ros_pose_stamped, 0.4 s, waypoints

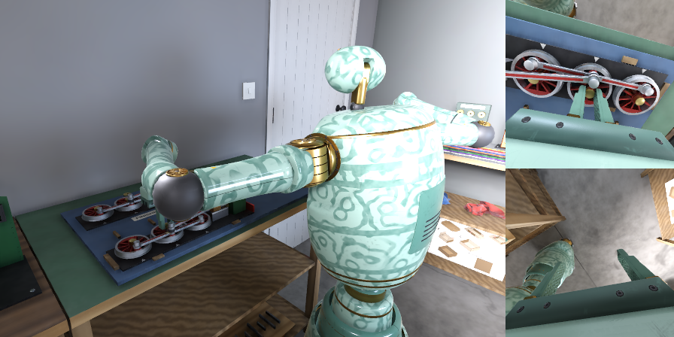R 169 -530 132, 2 -2 -100, -27 -96 1, 98. L 404 445 64, 0 0 -100, 0 100 0, 16. Base. Camera -324 817 508, 67 -66 -33, -70 -72 1
right_pose: {position: {x: 0.1693, y: -0.5302, z: 0.1320}, orientation: {x: 0.991, y: -0.135, z: 0.009, w: 0.009}}
right_gripper: {position: 0.0976}
left_pose: {position: {x: 0.4043, y: 0.4446, z: 0.0638}, orientation: {x: 0.002, y: -1.000, z: 0.000, w: 0.001}}
left_gripper: {position: 0.0164}
base: {forward: 0.0000, left: 0.0000, turn_left: 0.000}

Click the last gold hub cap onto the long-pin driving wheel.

right_pose: {position: {x: 0.1694, y: -0.5303, z: 0.1320}, orientation: {x: 0.991, y: -0.135, z: 0.009, w: 0.008}}
left_pose: {position: {x: 0.4049, y: 0.4446, z: 0.0551}, orientation: {x: 0.002, y: -1.000, z: 0.000, w: 0.001}}
left_gripper: {position: 0.0000}
base: {forward: -0.0001, left: 0.0001, turn_left: 0.000}
